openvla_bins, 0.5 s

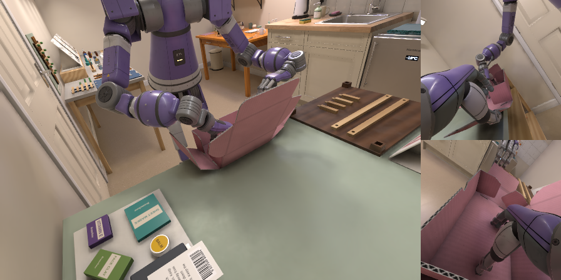R 56 26 783, 17 81 56, 89 -36 27, 93, tips 15 -7 125, 21 101 126, 4 101 125, -13 102 122. L 228 -174 894, -32 92 21, 72 9 68, 47, tips 15 -16 124, 21 -78 125, 4 -78 125, -12 -78 121. Base. Camera 1261, -14 -82 -56

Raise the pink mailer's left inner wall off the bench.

128 128 128 128 128 128 237 128 128 128 128 128 128 128 128 128 128 128 128 115 125 107 143 138 113 106 127 129 128 128 135 128 128 135 128 128 135 128 128 128 128
